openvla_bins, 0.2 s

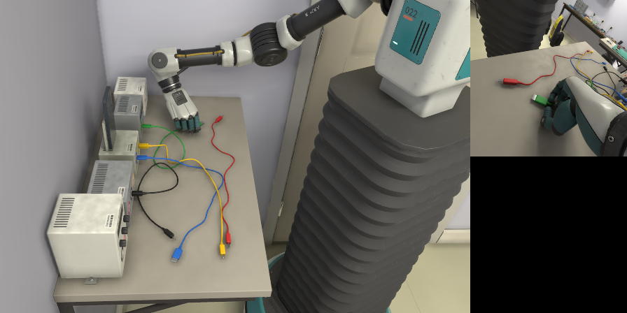R -136 -85 1299, 6 69 72, 54 59 -61, 4, tips 18 33 105, 18 61 106, 6 43 72, -10 40 64, -21 39 58. Base. Camera 786, 9 -76 -65

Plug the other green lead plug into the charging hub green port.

128 128 128 128 128 128 25 127 129 128 128 126 128 128 128 128 128 128 128 128 128 128 128 128 128
